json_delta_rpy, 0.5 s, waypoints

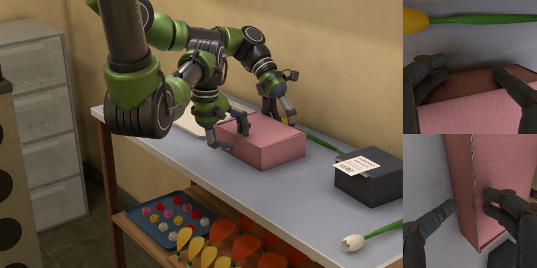R 492 10 60, 59 -2 -81, 81 -2 59, 32, tips 0 -25 145, 12 25 147, -12 24 146. L 654 10 45, 13 -26 -96, -19 -95 23, 55, tips 0 37 145, 12 -35 147, -12 -36 147. Base. Camera -326 -1044 651, 52 76 -40, 81 -58 -4

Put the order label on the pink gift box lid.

{"right": {"position": {"x": -11.3, "y": -59.9, "z": 35.3}, "rotation": {"roll": 0.1, "pitch": -3.8, "yaw": -0.9}, "grip": 0.22, "thumb": {"thumb_x": 0.0, "thumb_y": 5.9, "thumb_z": 0.0}, "index": {"index_x": 0.0, "index_y": -0.5, "index_z": 0.0}, "middle": {"middle_x": 0.0, "middle_y": 0.4, "middle_z": -0.2}}, "left": {"position": {"x": 4.1, "y": 0.6, "z": 46.7}, "rotation": {"roll": 0.0, "pitch": 0.1, "yaw": 0.5}, "thumb": {"thumb_x": 0.0, "thumb_y": 0.1, "thumb_z": 0.0}, "index": {"index_x": 0.0, "index_y": -0.1, "index_z": 0.0}, "middle": {"middle_x": 0.0, "middle_y": 0.2, "middle_z": 0.3}}, "base": {"forward": 0.1, "left": 0.0, "turn_left": 0.0}}
